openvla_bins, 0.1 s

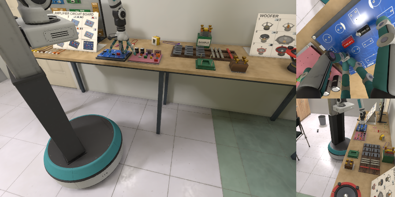R -185 -357 1105, 1 78 63, 23 -61 75, 9, tips 0 -12 147, 98 -32 140, 7 10 146, -8 11 147, -98 -32 140. Base. Camera 1239, -1 -78 -63

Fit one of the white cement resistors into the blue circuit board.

128 128 128 128 128 128 0 128 127 129 128 128 128 129 129 128 127 129 128 128 128 128 128 128 128
